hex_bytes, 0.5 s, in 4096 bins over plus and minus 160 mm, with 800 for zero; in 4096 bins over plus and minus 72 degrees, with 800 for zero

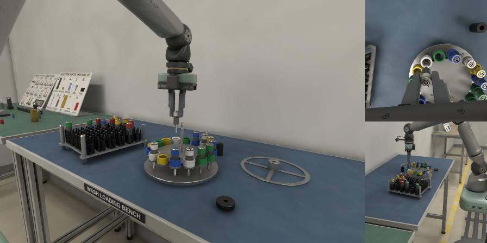R -16 98 591, 0 100 0, 94 0 -33, 18. Camera 243, 1 21 98, 100 -3 0

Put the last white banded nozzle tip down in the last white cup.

8098148C1800800800FFF
